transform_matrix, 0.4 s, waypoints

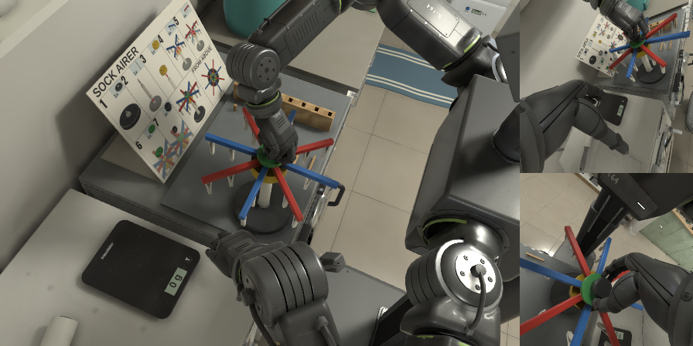R 412 24 264, 22 -5 -97, -95 22 -23, 38, tips 12 14 105, 20 65 106, 6 64 105, -8 33 56, -18 33 50. L 337 306 343, -6 5 -100, -82 57 8, 81, tips 13 10 103, 18 -89 104, 3 -90 105, -11 -90 102, -24 -88 86. Base. Camera 264 512 939, 18 -52 -83, -91 -42 7
right matrix: -0.223 -0.949 0.225 0.412 -0.975 0.217 -0.053 0.024 0.001 -0.231 -0.973 0.264; gripper: 0.038; thumb: 0.012 0.014 0.105; index: 0.020 0.065 0.106; middle: 0.006 0.064 0.105; ring: -0.008 0.033 0.056; little: -0.018 0.033 0.050
left matrix: -0.573 -0.817 -0.065 0.337 -0.820 0.570 0.053 0.306 -0.006 0.083 -0.997 0.343; gripper: 0.081; thumb: 0.013 0.010 0.103; index: 0.018 -0.089 0.104; middle: 0.003 -0.090 0.105; ring: -0.011 -0.090 0.102; little: -0.024 -0.088 0.086
base: 0.000 0.000 0.000

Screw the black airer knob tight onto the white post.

right matrix: -0.224 -0.948 0.225 0.412 -0.975 0.218 -0.053 0.023 0.001 -0.231 -0.973 0.264; gripper: 0.029; index: 0.020 0.054 0.106; middle: 0.006 0.056 0.105; little: -0.017 0.033 0.050
left matrix: -0.573 -0.817 -0.064 0.337 -0.820 0.570 0.054 0.306 -0.007 0.084 -0.996 0.343
